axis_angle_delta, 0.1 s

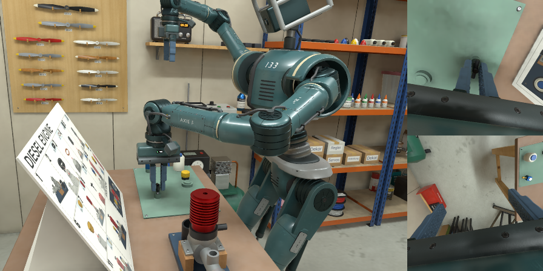R 387 -277 368, 0 0 -100, 0 100 0, 110. L 498 181 36, -1 0 -100, 100 0 -1, 14. Base. Camera 630 991 403, -29 -92 -26, -96 29 5

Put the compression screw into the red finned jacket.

left position: 0.0 0.0 0.0; rotation: -0.66 -0.33 -0.68 0.1; gripper: 0.0
base: 0.0 0.0 0.0
